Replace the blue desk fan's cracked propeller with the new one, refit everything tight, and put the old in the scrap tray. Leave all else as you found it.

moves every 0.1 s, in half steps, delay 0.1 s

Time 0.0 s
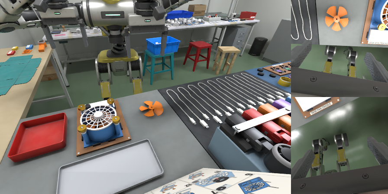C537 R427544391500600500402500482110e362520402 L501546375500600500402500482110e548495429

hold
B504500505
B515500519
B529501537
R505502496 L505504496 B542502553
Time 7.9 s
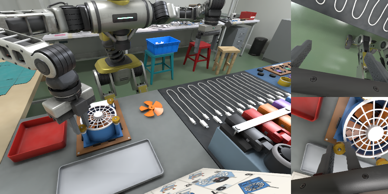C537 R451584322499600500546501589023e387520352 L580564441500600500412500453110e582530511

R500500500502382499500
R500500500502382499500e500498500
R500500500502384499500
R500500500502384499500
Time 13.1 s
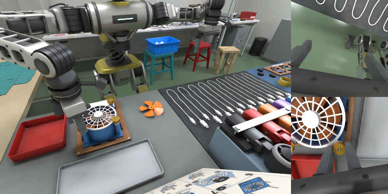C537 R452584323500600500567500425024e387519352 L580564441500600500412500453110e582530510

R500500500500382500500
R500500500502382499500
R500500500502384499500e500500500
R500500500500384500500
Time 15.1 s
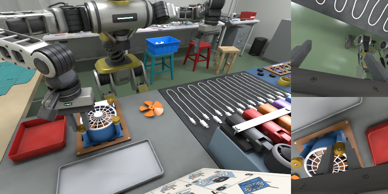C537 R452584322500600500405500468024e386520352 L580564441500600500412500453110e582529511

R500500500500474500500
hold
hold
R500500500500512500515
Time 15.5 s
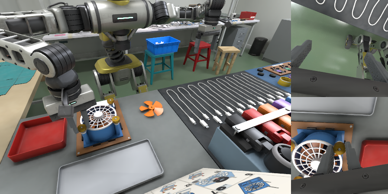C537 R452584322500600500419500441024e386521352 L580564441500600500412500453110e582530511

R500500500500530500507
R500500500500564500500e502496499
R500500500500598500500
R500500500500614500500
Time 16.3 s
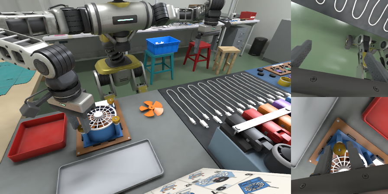C537 R452584322500600500410500544031e386520352 L580565441500600500412500453110e582531510

R498504501501618502500
R499500498498618501500
R500500500498616501500
R500500500500616500500
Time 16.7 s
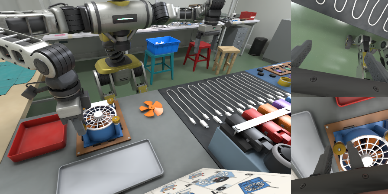C537 R451584323500600500475500597031e386519352 L580564441500600500412500453110e582530510

R500500500500618500500
R500500500500618500500
R500500500500616500500e502496499
R500500500498616501500
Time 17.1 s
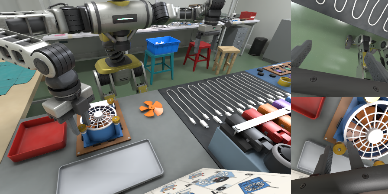C537 R451584323500600500557500582031e386520352 L580564441500600500412500453110e582530510

R502500499498616501500
R500502500500616500500
R500500500500618500500e502496499
R500498500500618500500
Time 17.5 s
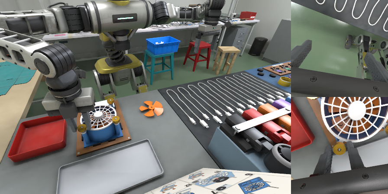C537 R452584323500600500599500510031e386520352 L580564441500600500412500453110e582530511

R500498500500616500500
R498502501501616502500e502498499
R500500500500616500500
R502500499498616501500
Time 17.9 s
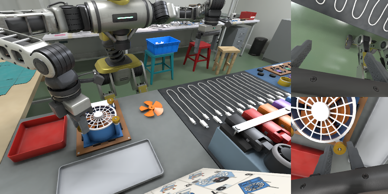C537 R451584323500600500573500431031e386519352 L580564441500600500412500453110e582529511

R500500500500610500500
R500500500500570500500e503492501
Le502506499
hold
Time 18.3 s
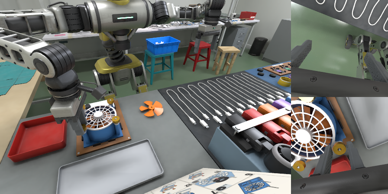C537 R451584322500600500509500400031e386519352 L580565441500600500412500453110e582530510

R500498500500500500500
hold
hold
R500500500500488500469
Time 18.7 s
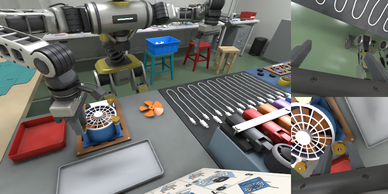C537 R451584322500600500507500400031e387518352 L580564441500600500412500453110e582530510

R500500500500470500500
R500500500500436500500
R500500500500404500500
R500500500502386499500
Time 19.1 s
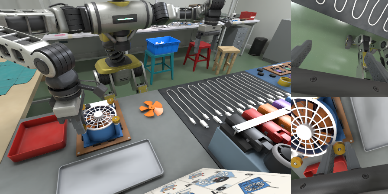C537 R452584322500600500540500408022e387518352 L580564441500600500412500453110e582530510

R500500500502382499500
R500500500500384500500
R500500500500384500500
R500500500500382500500
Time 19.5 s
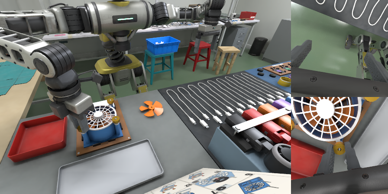C537 R452584322500600500592500460022e386519352 L580564441500600500412500453110e582530510

R500500500500382500500e502496499
R500500500500384500500
R500500500500384500500
R500500500502384499500
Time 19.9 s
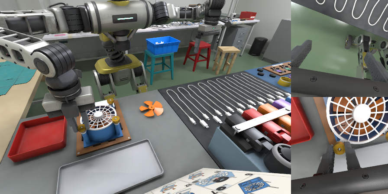C537 R451583322500600500590500543022e386519352 L580564441500600500412500453110e582530511

R500500500502382499500
R500500500500382500500e502498499
R500500500500384500500
R500500500502384499500
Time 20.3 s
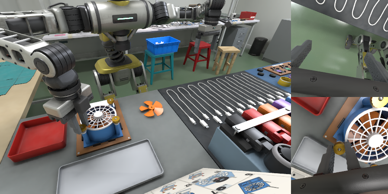C537 R451583322500600500525500597022e386520352 L580564441500600500412500453110e582529511

R500500500502382499500
R500500500502382499500e502500499
R500500500502384499500
R500500500502384499500
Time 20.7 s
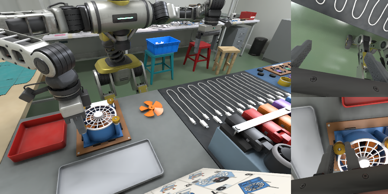C537 R451583322500600500435500576022e386520352 L580564441500600500412500453110e582529511

R500500500502384499500
R500500500500382500500e502498499
R500500500500382500500 Le501506497
R500500500500384500500e502498499
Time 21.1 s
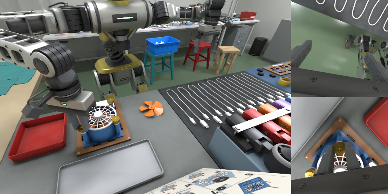C537 R451583322500600500401500511022e386520352 L580564441500600500412500453110e582529511

R500500500500392500500
R500500500500430500500
hold
R500500500500496500500
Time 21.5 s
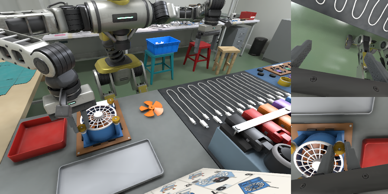C537 R452583322500600500419500441022e386520352 L580564441500600500412500453110e582529511

hold
R500500500500502500514
R500500500500512500509
R500500500500528500500
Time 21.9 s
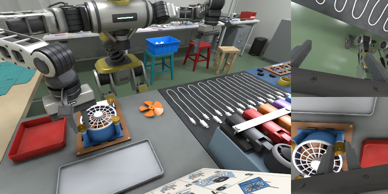C537 R452583322500600500419500441036e386520352 L580564441500600500412500453110e582529511

R500500500500564500500
R500500500500596500500e502496499
R500500500500612500500 Le501506502
R500500500500616500500e500498500
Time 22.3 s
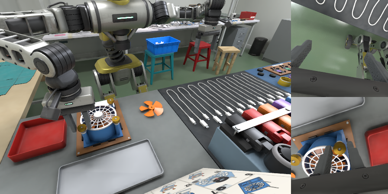C537 R451583323500600500402500481031e386520352 L580564441500600500412500453110e582529511

R500500500500618500500
R500498500500618500500
R501502502500616500500e502498499
R500500500500616500500 Le501506502
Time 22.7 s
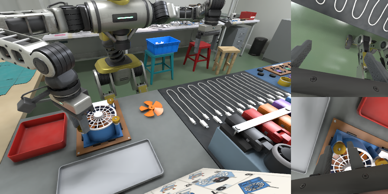C537 R451583323500600500429500570031e386520352 L580564441500600500412500453110e582529511

R500500500498616501500e502496499
R498500501501618502500 Le502506495
R500498500500616500500e500494500
R500502500500616500500
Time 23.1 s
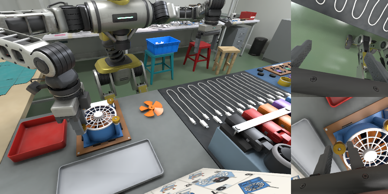C537 R451583323500600500496500600031e386520352 L580564441500600500412500453110e582529511

R502498499498616501500
R500502500498618501500
R500500500498618501500e501492502
R498500501500616500500 Le501506502
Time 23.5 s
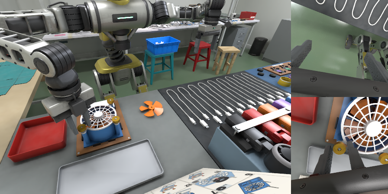C537 R452583322500600500573500568031e386520352 L580564441500600500412500453110e582529511

R500498500500616500500e500498500
R500500500500618500500
R500504500500618500500
R500498500500616500500
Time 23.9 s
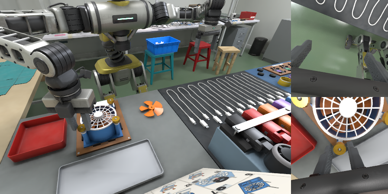C537 R451584323500600500597500478031e386519352 L580564441500600500412500453110e582530510

R500498500500616500500
R500500500501616502500e502496499
R500502500501616502500
R500500500498610501500
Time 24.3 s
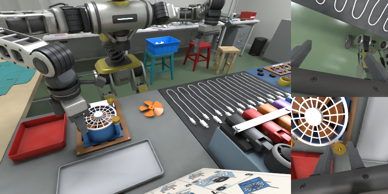C537 R451583323500600500556500417031e386519352 L580564441500600500412500453110e582530510

R500500500498570501500
R500500500500526500500
hold
hold
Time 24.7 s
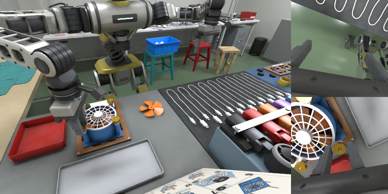C537 R451583323500600500507500400031e386519352 L580564441500600500412500453110e582530511

R500500500500488500469
R500500500500470500500
R500500500500434500500e502496499
R500500500500402500500
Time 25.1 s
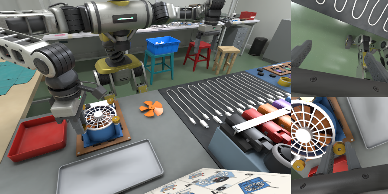C537 R451584322500600500517500401023e386519352 L580564441500600500412500453110e582530511

R500500500500388500500
R500500500502384499500
R500500500502382499500e500498500
R500500500500382500500
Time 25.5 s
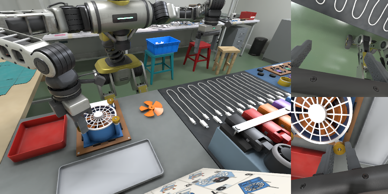C537 R451583322500600500581500441023e386520352 L580564441500600500412500453110e582530511

R500500500500384500500
R500500500500384500500
R500500500500384500500
R500500500500382500500e502498499
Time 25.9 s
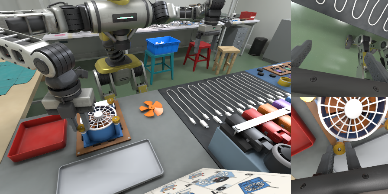C537 R451583322500600500597500523023e386520352 L580564441500600500412500453110e582529511

R500500500502382499500 Le502506495
R500500500502384499500e500498500
R500500500502384499500 Le501504497
R500500500502382499500e500498500
